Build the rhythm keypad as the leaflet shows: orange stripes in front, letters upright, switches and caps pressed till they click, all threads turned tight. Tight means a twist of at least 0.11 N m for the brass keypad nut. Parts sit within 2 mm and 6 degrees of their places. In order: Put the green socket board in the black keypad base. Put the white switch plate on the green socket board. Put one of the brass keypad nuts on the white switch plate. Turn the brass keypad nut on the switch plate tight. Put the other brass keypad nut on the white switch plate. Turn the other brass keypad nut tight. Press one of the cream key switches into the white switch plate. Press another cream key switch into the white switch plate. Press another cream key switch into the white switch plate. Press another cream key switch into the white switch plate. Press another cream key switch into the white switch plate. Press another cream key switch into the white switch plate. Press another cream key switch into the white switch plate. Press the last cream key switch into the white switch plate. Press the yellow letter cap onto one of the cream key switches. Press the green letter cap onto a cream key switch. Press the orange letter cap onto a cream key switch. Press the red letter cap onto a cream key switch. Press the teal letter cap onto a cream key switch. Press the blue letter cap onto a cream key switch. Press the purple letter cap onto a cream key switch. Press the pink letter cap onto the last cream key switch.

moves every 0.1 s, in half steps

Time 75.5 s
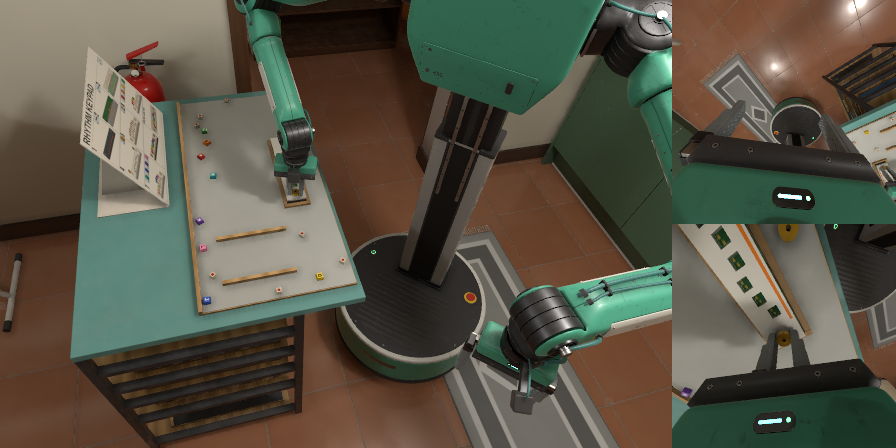C552 R484759482499600500598501481019e463653557 L576695322501600500412501548110e667647356

R504500498499612502500
R504500498500612500500
R502500497500614500500
R502500497499614502500
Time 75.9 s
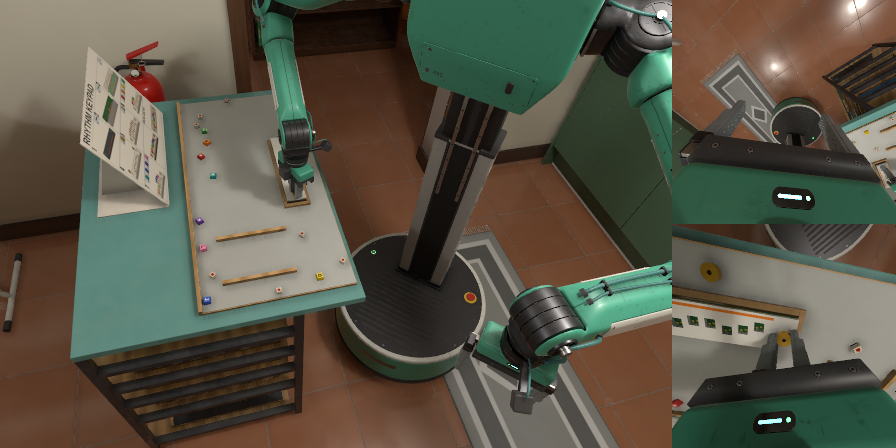C552 R484759482499600501558501418019e474659564 L576695322501600500412501548110e667647356

R502500497499612502500
R502498494499612502500
R502498494499612502500e581558506
R502498494497612500500
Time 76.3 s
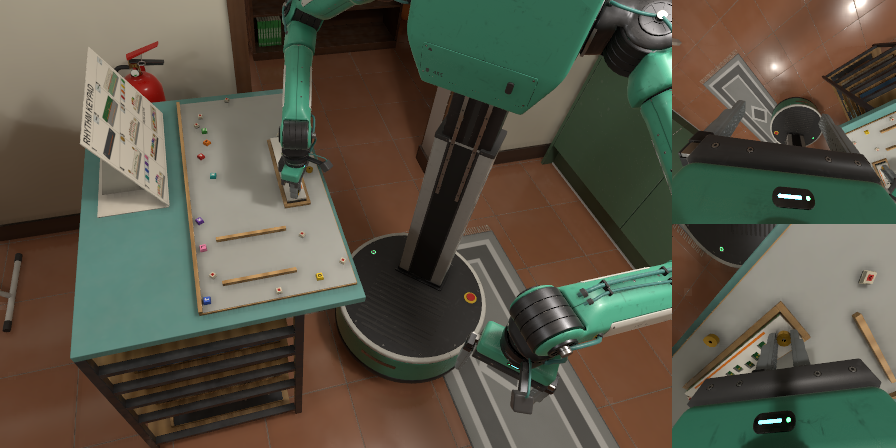C552 R484759482499600501464501407019e493670570 L576695322501600500412501548110e667647356

R500498493497612500500
R500498493496612502500
R498498493498612503500e599560465
R498498493496612502500
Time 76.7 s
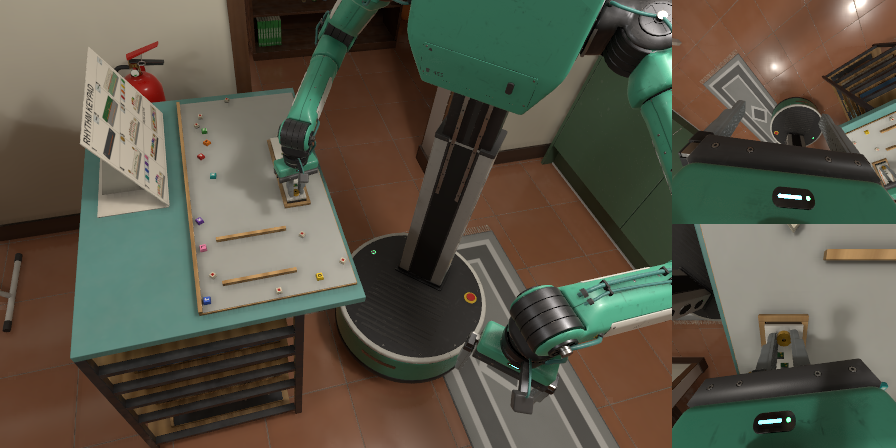C552 R484759483499600501409500458019e519682568 L576695322501600500412501548110e667647356

R498498493496604502500
R498498493498564503500
R498498493499522502500
hold
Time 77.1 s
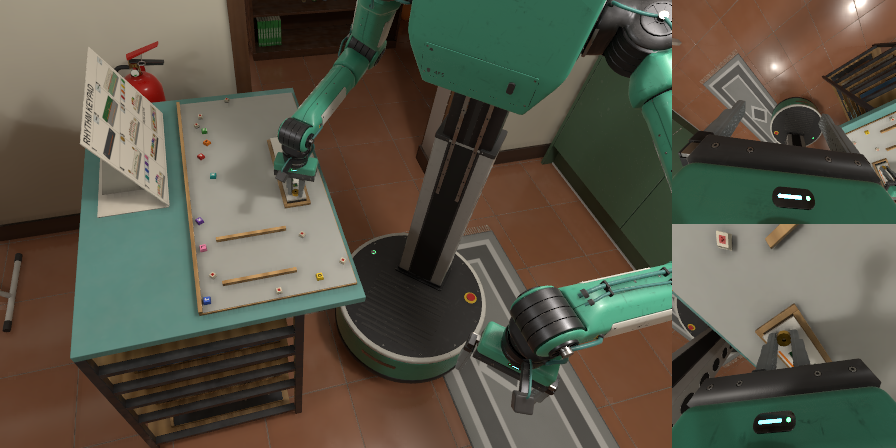C552 R485759483500600501402500518019e534688562 L576696322501600500412501548110e667647356

hold
R498498493498498503510
R498498493498498503508
hold
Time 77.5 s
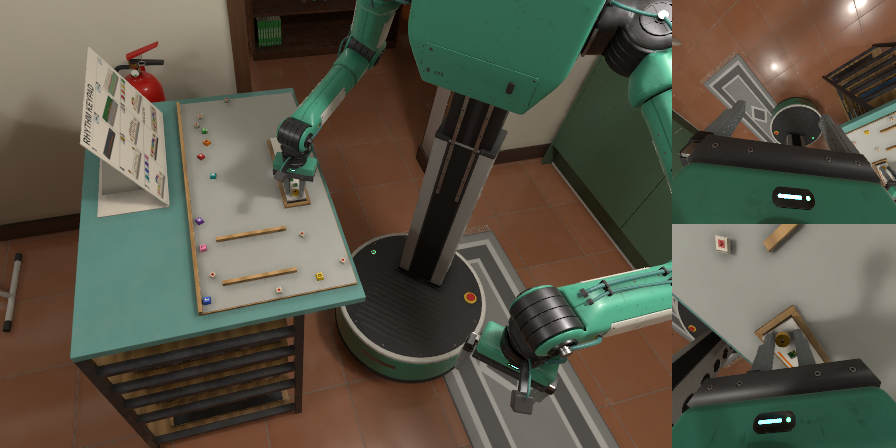C552 R484759482499600501402499519027e534688562 L576696322501600500412501548110e667647356

hold
R506500499499492502500
R507500500500460500500e435492506
R504502501500426500500
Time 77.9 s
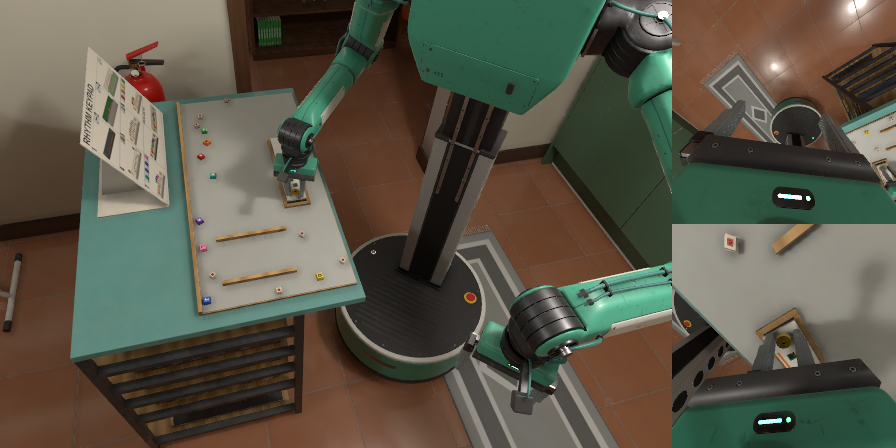C552 R484759482499600500400499505027e530687564 L576696322501600500412501548110e667647356

R503502502500412500500
R503502502500410500500
R503500502502410501500e385464503
R503500502502416501483
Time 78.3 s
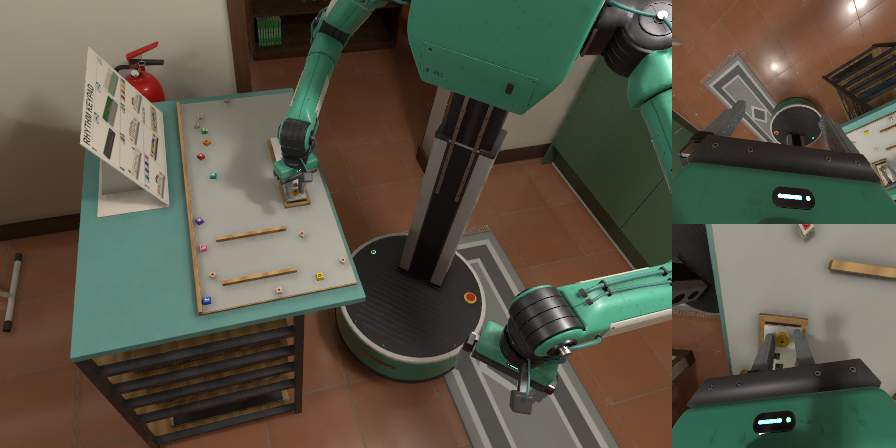C552 R484759482499600500420499440027e509678570 L576696322501600500412501548110e667647356

R503500502500448500500
hold
hold
R500500497499508502500
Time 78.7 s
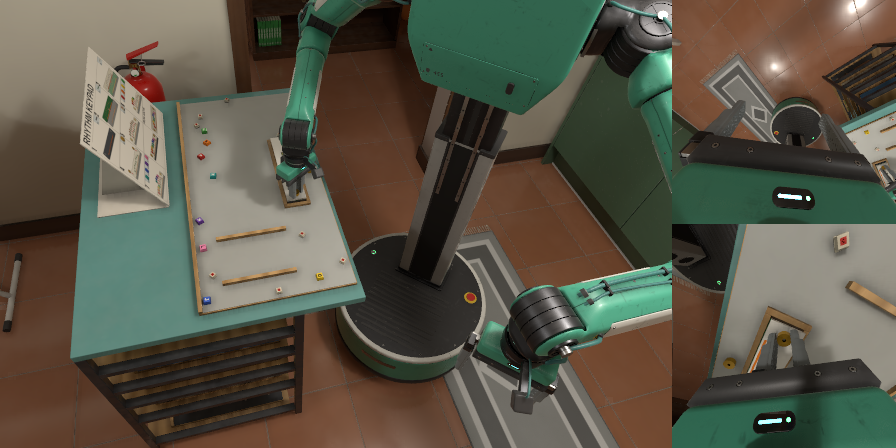C552 R484759482499600500436500423019e502674571 L576696322501600500412501548110e667647356

R498500496499540502500
R498500496499574502500
R498500496499590502500
R498500496499586502500e569548465
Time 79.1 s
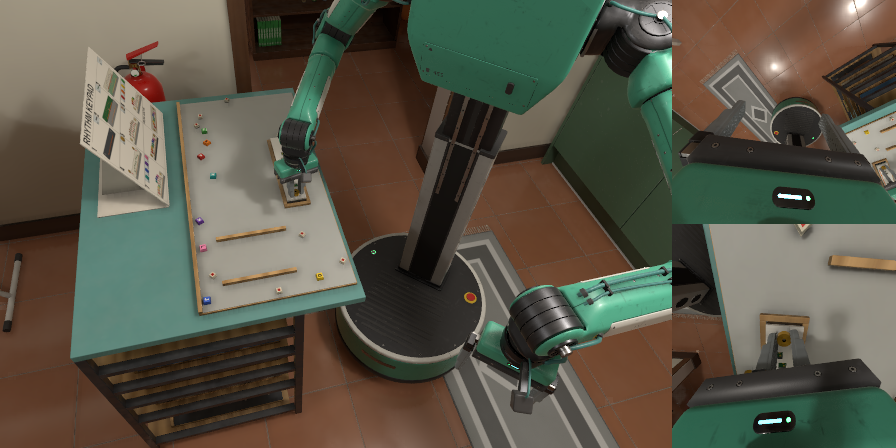C552 R484759482499600501409500459019e516681569 L576695322501600500412501548110e667647356

R498500496499556502500
hold
hold
hold
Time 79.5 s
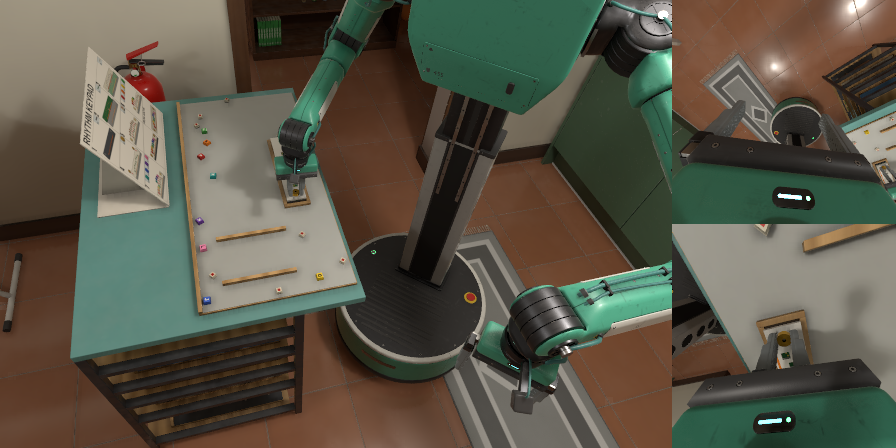C552 R484759482500600501402500482019e523684567 L576695322501600500412501548110e667647356

R498500496497530500500
R498498496496552502500
R498500496498538503500
hold
